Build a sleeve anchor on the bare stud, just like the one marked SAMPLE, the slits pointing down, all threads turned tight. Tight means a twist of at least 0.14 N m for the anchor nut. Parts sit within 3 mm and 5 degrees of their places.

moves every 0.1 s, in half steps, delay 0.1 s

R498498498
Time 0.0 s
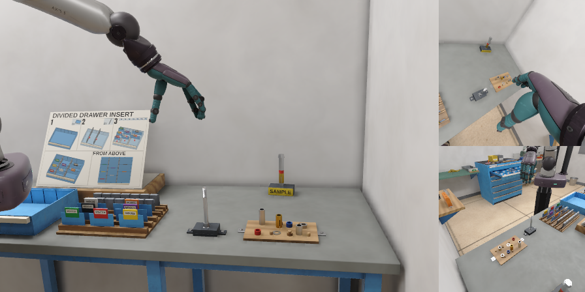C513 R473532483500600500592500538096t515488623i521606624m504606625r487607622l472604602e370442458

B502495500
B506482500
R501500496 B511467500
B514458500
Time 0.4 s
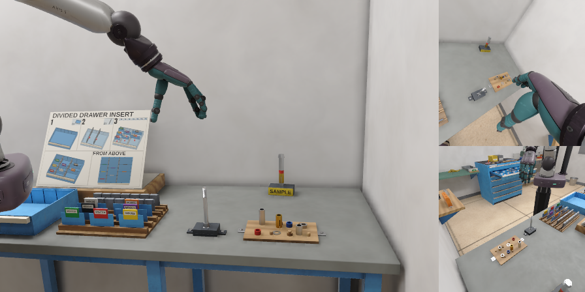C513 R475532481500600499592500538096t515488623i521606624m504606625r487607622l472604602e371442456

B514459500
B510470500
hold
hold
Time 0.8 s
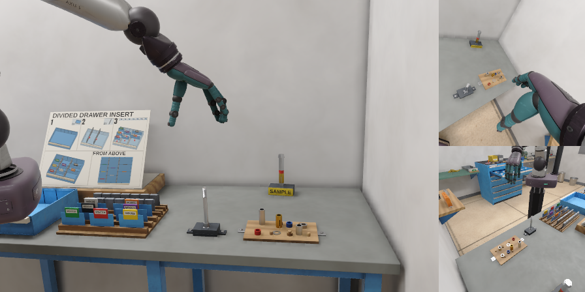C513 R487532466499600500592501538096t515488623i521606624m504606625r487607622l472604602e383442443

hold
hold
hold
hold
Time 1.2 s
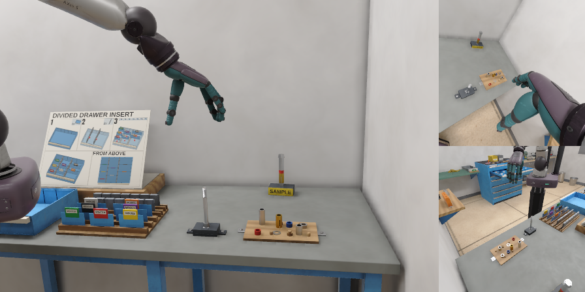C513 R485532469500600500592500538096t515488623i521606624m504606625r487607622l472604602e382442443

hold
hold
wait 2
Ri501500500r500489501l500498501
Ri502500500m501500500r500458494l502476507
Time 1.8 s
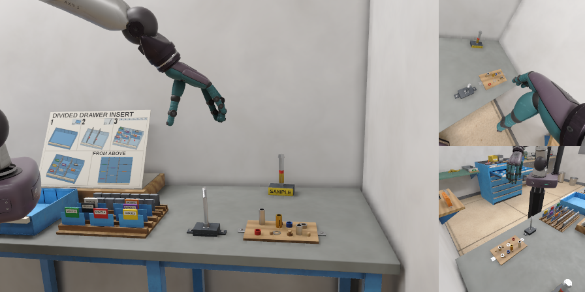C513 R485532468500600500592500538096t515488623i521606624m504606625r487607622l472604602e383442443

Rm502500500r502436467l506446496
Ri502500500m502500500r503448447l507438468
Rr502475453l504461454
Rl502487462
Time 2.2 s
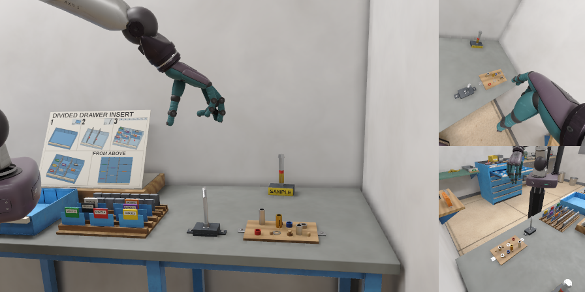C513 R485532468500600500592500538096t515488623i523605624m506606625r489543592l477551599e383442443

Rr500500493l500501483
Rt500501500i500499500m500499500r500501497l501500495
R506502503t500512501i500485501m500488500l501500498
R515506508
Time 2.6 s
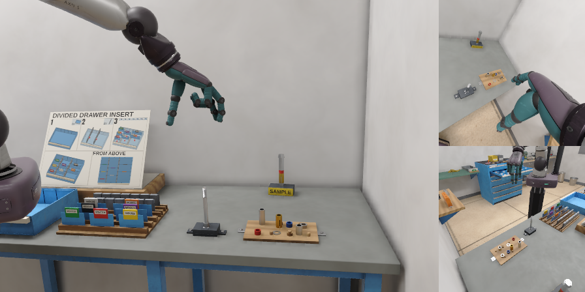C513 R485532468500600500592500538096t515488623i524605624m506606625r490540567l478539561e383442443

R533514520t500514501i500487500m500488500l500500499
R552522531t500512500i500489500m500488500
R564528541t500513500i500488500m500488500
R572530544t500513500i500488500m500488500
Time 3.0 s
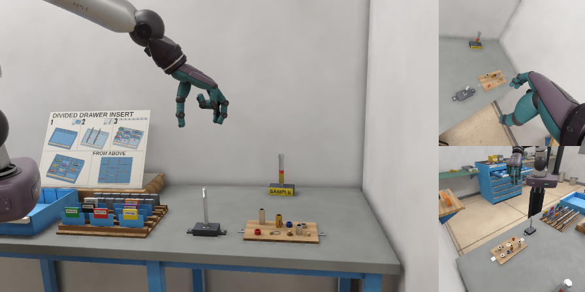C513 R490534471500600500592500538071t515504624i524588625m506591625r490540566l479539560e388443443

R572530546t500512500i500488500m500488500
R572532546t500510500i500488500m500488500
R570532546t500509500i500495500m500488500
R572532544t500507500i500496500m500495500
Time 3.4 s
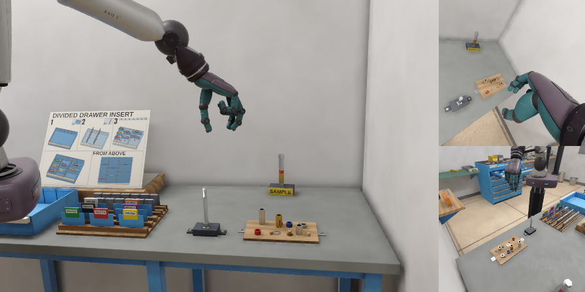C513 R502539478499600500592501538041t515518624i524572626m506576625r490541566l478539560e402446445

R570532544t500503500i500498500m500496500
R572532544t500500499i500499500m500499500
R570534544t501508498i499495499m500494498r500500499l500500499
R570534544t500501500i500499500m500499500r500499500l501500500
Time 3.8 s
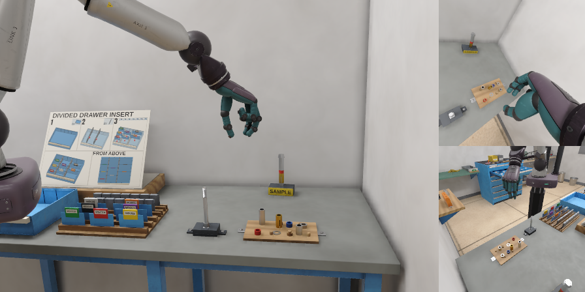C513 R514545486499600500592501538030t515524624i524568625m506569625r490541566l478539560e414452449

R570536544t501510499i499495499m500495499r500500498l501500499
R570536544t501516496i499492498m500493498r500500497l501500497
R568538543t499498500i500502500m500502500r500500501l500500501
R568540543t499492502r500500502l500500501
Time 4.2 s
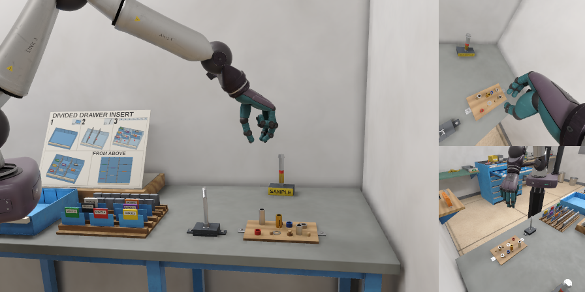C513 R525551493499600500592501538015t516533623i523563624m506563624r490540564l479539558e426460455

R559540538r500500502
R548536530t500495501
R533528522
R520520511
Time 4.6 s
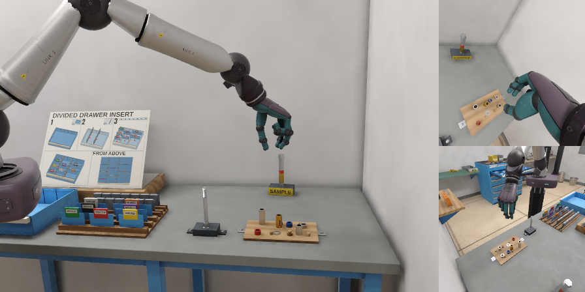C513 R536557500499600500592501538027t515526625i523568625m506568625r490540566l479539559e435469460

R511512506
R504508503
hold
hold
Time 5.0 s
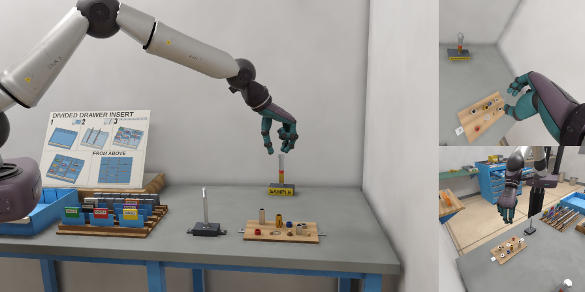C513 R539560501500600500592500538027t515526624i523568625m506568625r490540566l479539559e438473461

hold
hold
R498498498
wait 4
R496498497
R496496497
hold
hold
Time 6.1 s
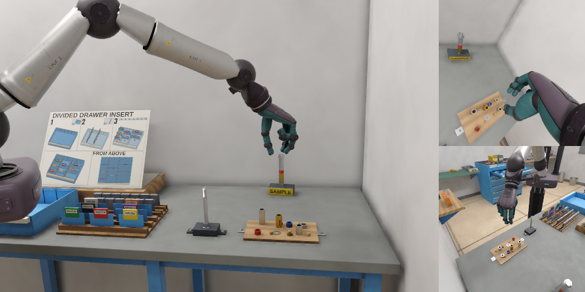C513 R539560501500600500592500538027t515526624i523568625m506568625r490540566l479539559e438473461

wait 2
R498502498
R498512498e502514500
R498526498e502530500
R498542498e502546500
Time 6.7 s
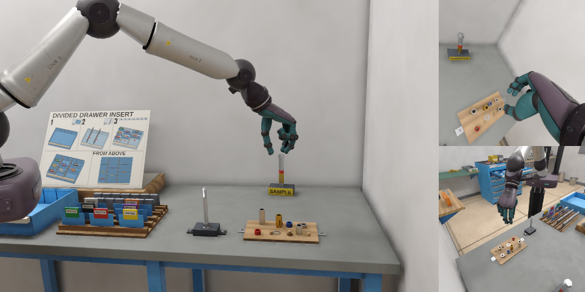C513 R539561501500600500592500538027t515526624i523568625m506568625r490540566l479539559e438473461

R498556498e502556500
R498562498e504560501
R496560497e502558502
R498556500e502558502
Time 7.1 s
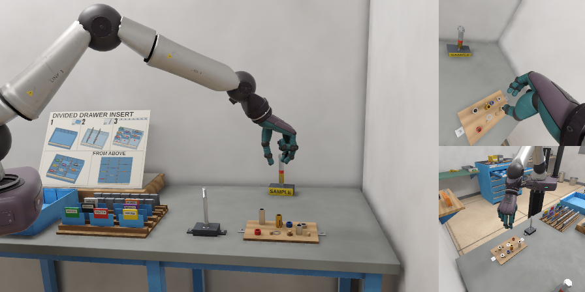C513 R539569501500600500592500538027t515526624i523568625m506568625r490540566l479539559e438481461

R498552500e502556502
R498554500e502556500
R498552498e502554500
R498548498e500554500
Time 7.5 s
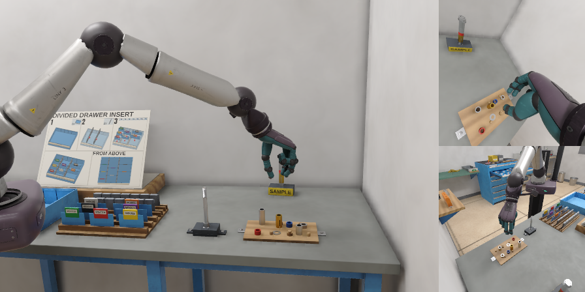C513 R539578501500600500592500538027t515526624i523568625m506568625r490540566l479539559e438490461

R498550498e500556500
R498554498e500558500
R498554498e500558500
R498554498e502558500
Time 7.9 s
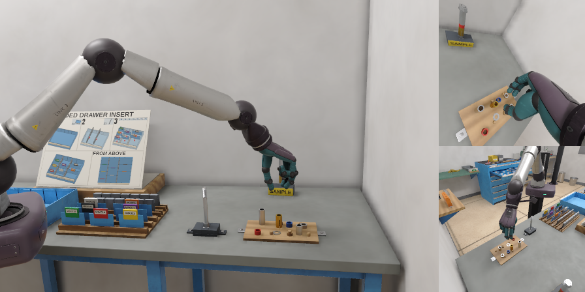C513 R539587501500600500592500538027t515526624i523568625m506568625r490540566l479539559e438498461

R498552498e502556500
R498550500e500554500
R498542500e498552500
R498530500e498542500
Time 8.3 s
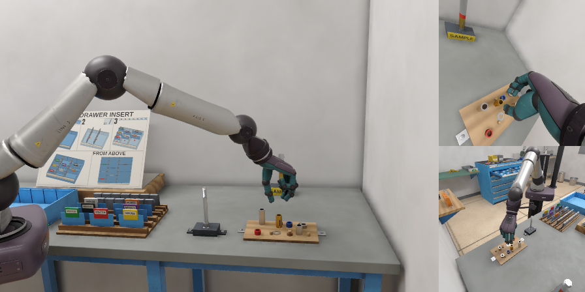C513 R539596501500600500592500538027t515526624i523568625m506568625r490540566l479539559e438507461

hold
hold
hold
hold
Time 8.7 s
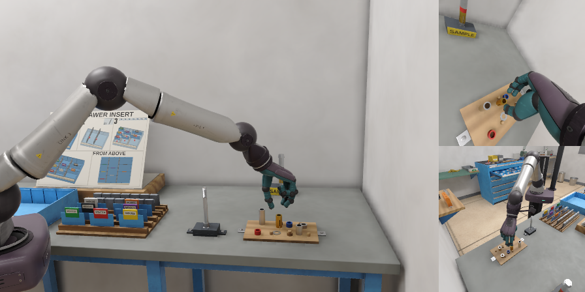C513 R538600501500600500592500538027t515526624i523568625m506568625r490540566l479539559e437512461

R498510498
R500520498
R500530498
R500532498
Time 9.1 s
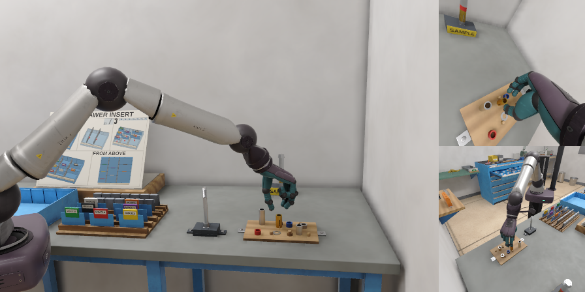C513 R539602501500600500592500538027t515526624i523568625m506568625r490540566l479539559e438513461

R498532498
R498530498
R498526498
R498522498t500505500i500496500m500496500
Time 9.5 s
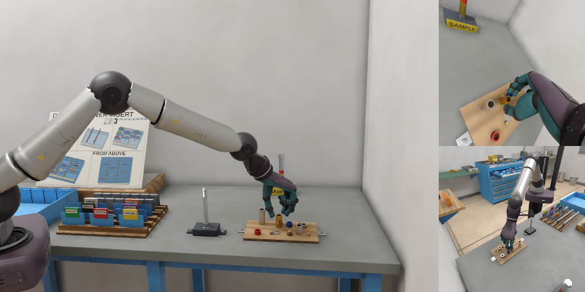C513 R539607501500600500592500538027t515526624i523568625m506568625r490540566l479539559e440515461

R498516498
R498510500t500505500i500496500m500496500
Rt500504500i500496500m500496500
Rt500504500i500496500m500496500
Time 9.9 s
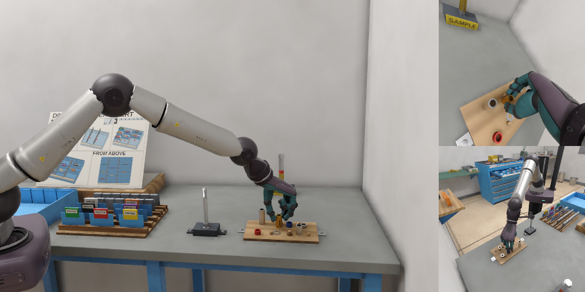C513 R539609501500600500592500538018t515531624i523564625m506564625r490540566l479539559e441516462

Rt500501500i500498500m500498500
Rt501509498i500496499m500496499r500500499l500500499
Rt502523491i498490496m500490495r500500497l500500498
Rt504534483i497483493m499484492l501500497
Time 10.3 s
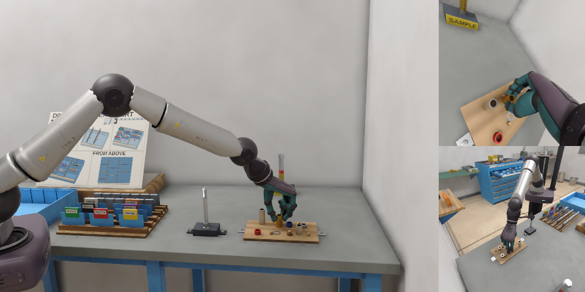C513 R539610501500600500592500538011t515534624i524561625m506561625r490540565l479539559e441516462

Rt503530486i497484494m499486493r500500497
Rt503528487r500500497l501501497
R498494498t502525489
R498488498500498498500t502523490i498485494m501487494r500500497l500500498
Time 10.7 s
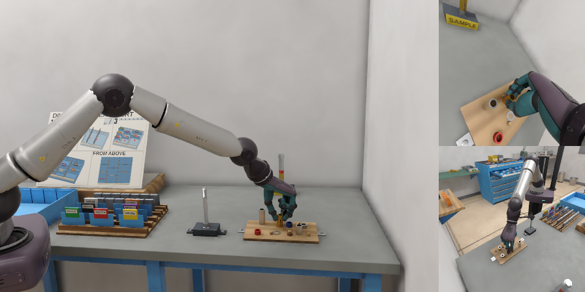C513 R539610501500600500592500538008t516538623i523561625m505560624r490540562l479539556e441516462

R496476497500496498500t501521491i498486495m501488495r500500497l500500498
R494464499500494500500t501519493i498488496m501490496l500500498
R482448497500494500500t500517493i498489496m500491496r500501497l500501498
R466432497500494500500t500515495i499491497m500492497l500501498
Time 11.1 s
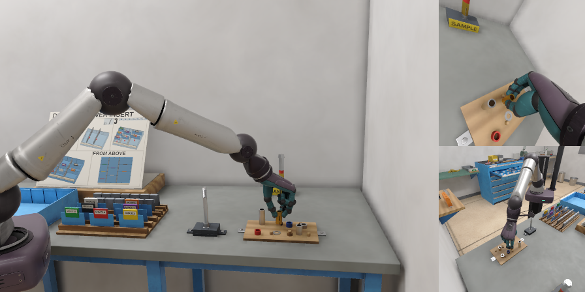C513 R538606501500600500592500540009t516536624i523560625m506560625r490540559l479540553e440515461

R442424497500494500500t500513495i499492497m500493497
R423420498t500512496r500501499l500501499
R409424498500494500500t500511496i498493498m499494497l500501499
R401428498t500512496m499493497r499502499
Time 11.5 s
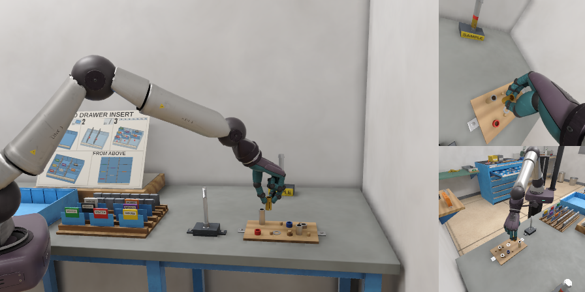C513 R529594501500600500590500543009t515535624i524560625m507560625r490541557l478541551e432506458

R395434497500494500500t501514495
R393438497500494502500t501515495i499492497m500492497
R391442497500494502500i499491497
R391446497500494502500
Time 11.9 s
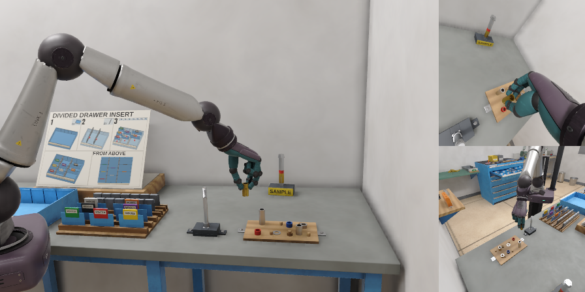C513 R513584501501600500589499546009t515536624i524560625m506560625r490543556l478542551e418494455

R391450497500494500500i498492497
R397454496500494500500
R412460496500494500500
R430468497500494502500t501514495i499493498m500494497
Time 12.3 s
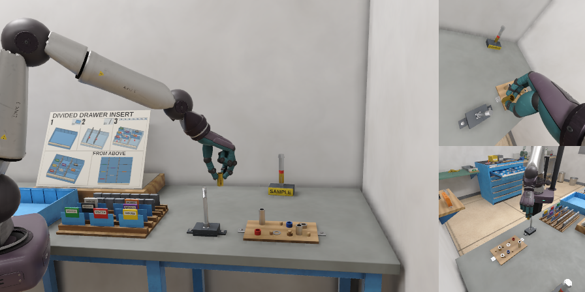C513 R496576500501600500587499548009t515535624i523560625m506560625r490543556l478542551e402486451

R448478498500494502500
R464486496500494502500
R478490497m500493497
R486494496500496500500
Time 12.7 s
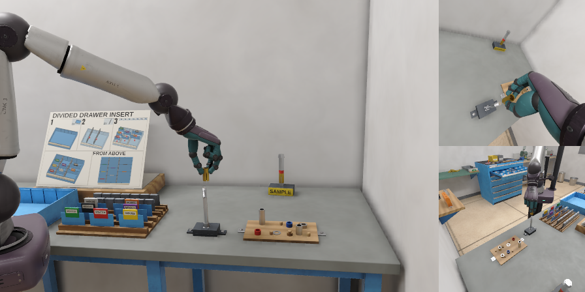C513 R487572500500600500586500551009t515535624i524560625m506560625r490543556l478542551e393483449

R492496499
hold
Rt502513496
hold
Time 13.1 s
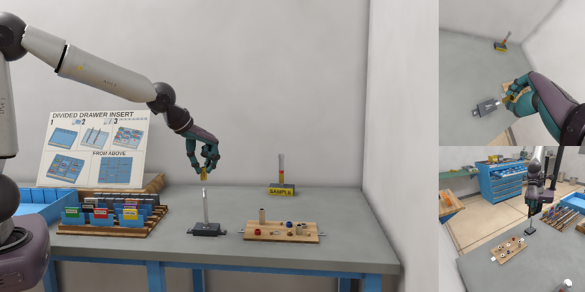C513 R486572500500600500585500552009t515535624i524560625m506560625r490543556l478542551e392483448

R498498498
hold
hold
R498506498t501512496i498493497m499494497
R498514498
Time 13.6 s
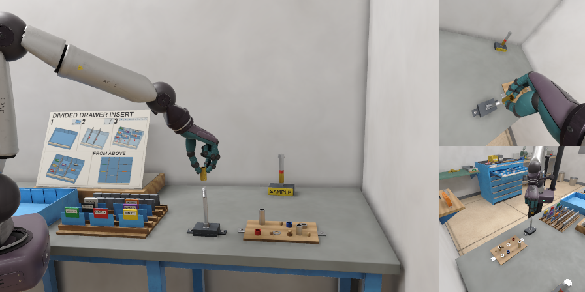C513 R486572500500600500585500552009t516535624i524560625m506560625r490543556l478542551e392483448

R498522498i499494498m500495498
R498526498t501514495i499492497m500494497
R498524500t501518494i499491497m500492497
R498522500t501517494
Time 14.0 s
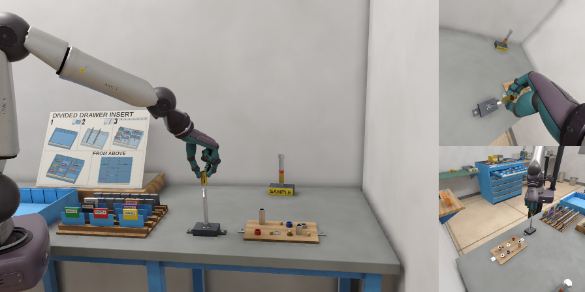C513 R486575500500600500585500552009t516535624i524560625m506560624r490543556l478542551e393483449

R498518498i498491497
R498520498t501515494
R499528496
R498538498t501514495i498492497m500493497
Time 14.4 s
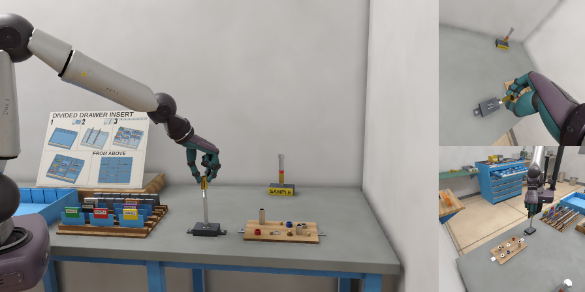C513 R486579500500600500585500552009t516536624i524560625m506560625r490543556l478542551e395484449

R497550495t501513495
R496558497t501514495
R496566497t501515495
R496570497t501516494i498491497m500492496
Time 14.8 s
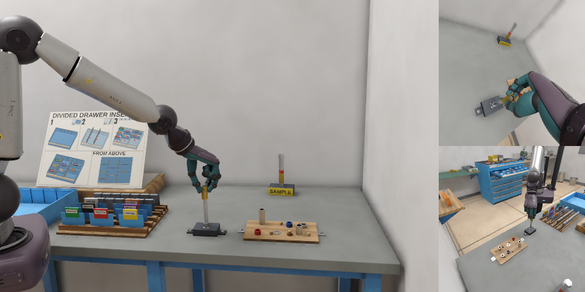C513 R486587500500600500585500552009t516535624i524560625m506560625r490543556l478542551e399485450

R498570498
R498566498t501517494
R498554498
R498540498
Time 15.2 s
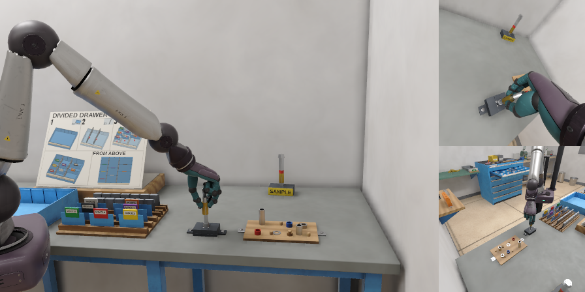C513 R486598500500600500585500552009t516535624i523560625m506559624r490543556l478542551e405488451

R498526498
R498516498
R498508498
Rt500513496i499493498m500494498
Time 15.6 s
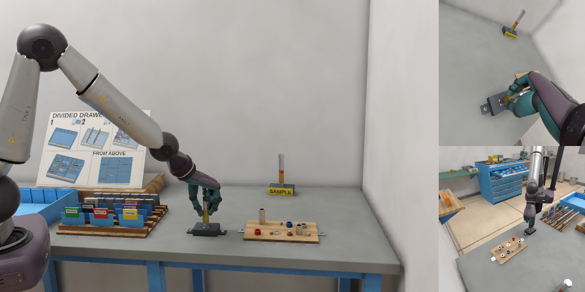C513 R486603500500600500585500553009t516535624i523560625m506559624r490543556l478542551e409489452

Rt500504499i500498499m500498499
R498500498t500499500i500501500m500501500
Rt500497500i500503500m500503500
Ri500503500m500503500
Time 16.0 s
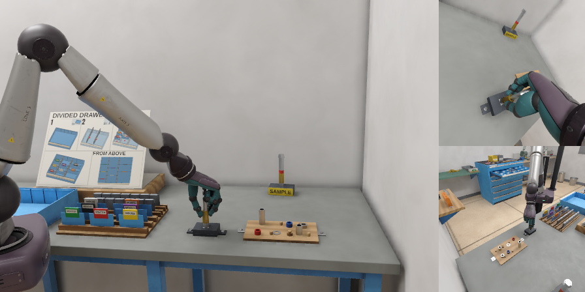C513 R486604500500600500585500553012t515534624i524561625m506561625r490543556l478542551e409489452

hold
Rt500498500r500499501l500499501
Rt500498500m500501500r501497503
Rt500497500i500501500r500498506l501498505
Rm500501500r500499504l501499504
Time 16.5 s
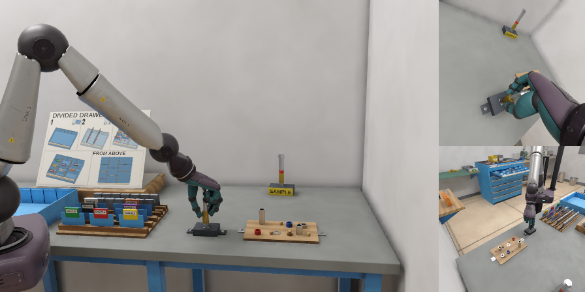C513 R486604500500600500585500552018t515531624i524564625m506563625r490540558l478541552e410489452

Rr500500503
Rr500500502l501500505
Rr500500502
Rr500500502
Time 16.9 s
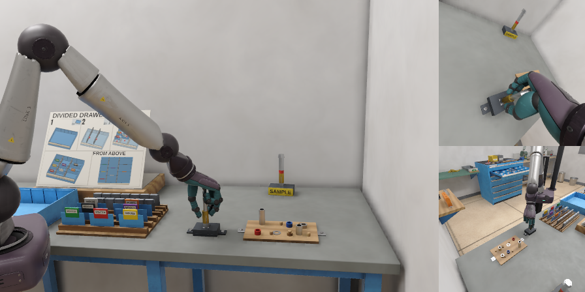C513 R486604500500600500585500552020t515529624i524564625m506564625r490540562l479539557e410489452

Rr500500502l500500501
R498492498502498500500t500498501i500502501m500503501r500500502
R498478498502496500500r500500502
R500456498i500502500
R500432498500494500500t500499500
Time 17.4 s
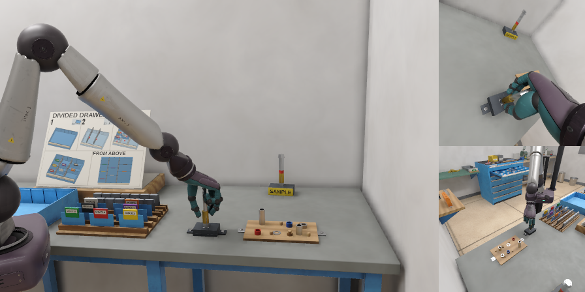C513 R486603500500600500585500553024t515528625i524566626m506566625r490540565l479539559e409489451

R502406498500494500500
R505384497500494500500
R530392491500494500500
R566426480500494500500
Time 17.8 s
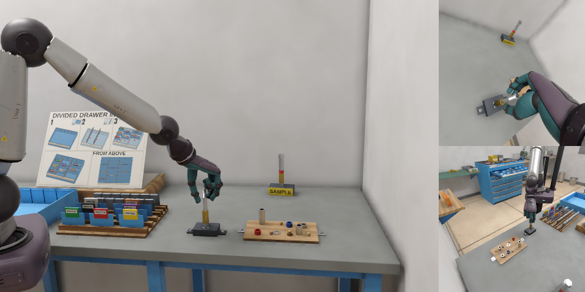C513 R487590500500600500583500556025t515527625i524567625m506567626r490540566l479539559e402486448

R600476472500494500500
R619522468500494500500
R619554468500492500500
R613576467
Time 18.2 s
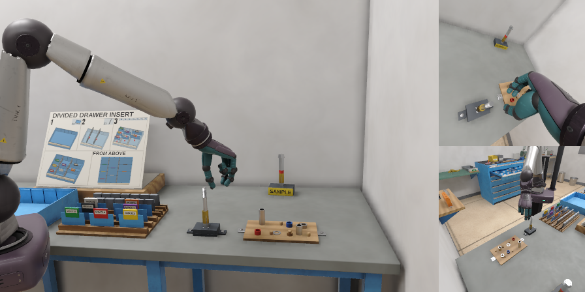C513 R500582497500600500581500559025t515527625i524567625m506567626r490540566l479539559e408488445

R598584471500494500500
R581584477502494500500
R559574483502494498500
R538562488500494498500
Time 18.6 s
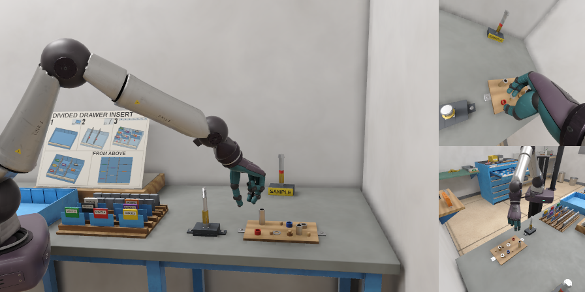C513 R517595492499600500579501562025t515527625i524567625m506567626r490540566l479539559e426499443

R522548491500494498500
R511532496500494498500
R504520499500494500500
R500510498
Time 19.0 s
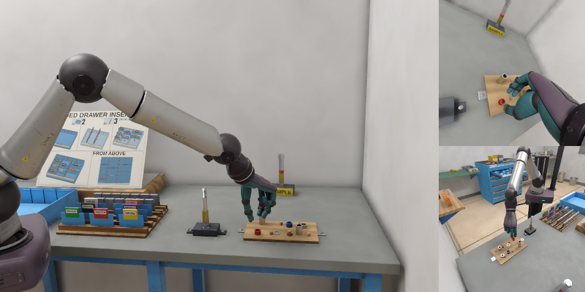C513 R522604491500600500576500564025t515527625i524567625m506567626r490540566l479539559e434506440

R500504498
R498502498500498500500
hold
hold
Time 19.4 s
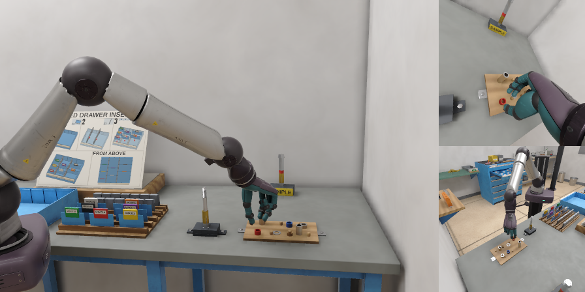C513 R523605491500600500575500566025t515527625i524567625m506567626r490540566l479539559e435507439

hold
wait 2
R498508502
R498516502
R498524502
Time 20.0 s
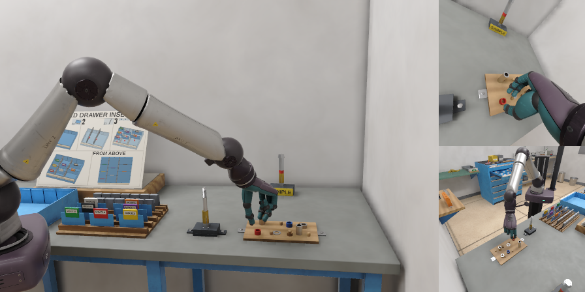C513 R522606491500600500575500566025t515527625i524567625m506567626r490540566l479539559e435507439

R498526500500500498500
R498528500
R498528500
R498526500
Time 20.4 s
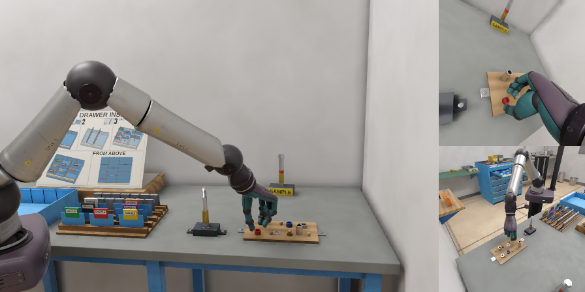C513 R522611491500600500575500566025t515527625i524567625m506567626r490540566l479539559e437509439

R498520500t500506500i500496500m500494500
R498514500
Rt500506500i500496501m500494500
R498504498t500504499i500496500m500496499
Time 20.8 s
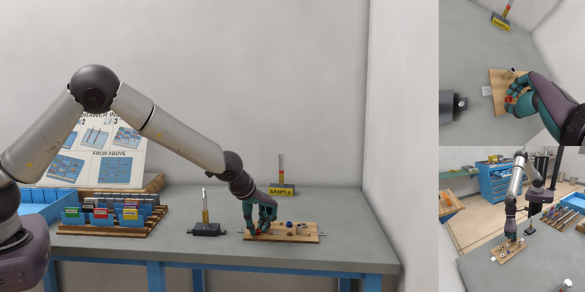C513 R522614491500600500575500566016t515531625i524563625m506562626r490540566l479539559e439511439

Rt501508498i499496499m500495498
Rt502522492i498490496m500489495r500501498l500500498
Rt503532486i498486494m499485492r500500497
Rt503528488i498488495m499486493l501500497
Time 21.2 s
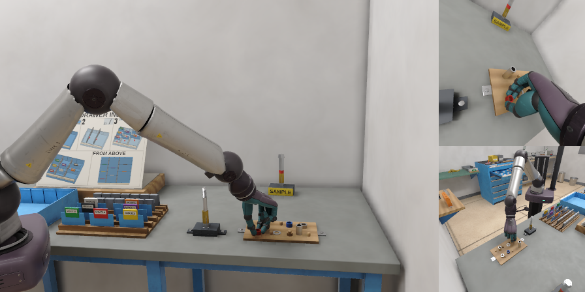C513 R522614491500600500575500566010t516535624i523560625m506559625r490541565l479539558e439511439

Rt502525489i498489496r500500497
Rt501522491i498490497m500487494r500500497l501501498
Rt501520492i498491497m500488495l500500498
R498496500t500517494i499492497m501490496r500500497l500500498
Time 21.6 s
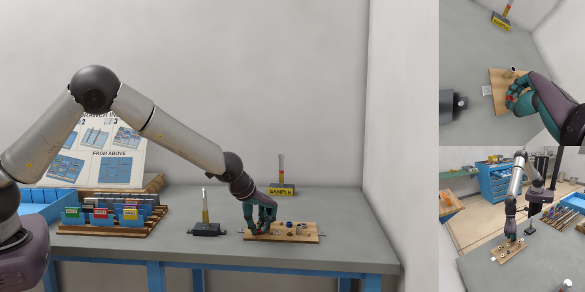C513 R523614491500600500575500566008t516537623i524559625m505559625r490540561l479540556e439511439

R498490500t500514495i499494498m501491497l500500498
R496478499t500512496i499495498m501492497r500501497l500501498
R492462501t500511497i499496499m500493497l500501498
R479446505t500509497i499497499m500494497r500501498l500501498
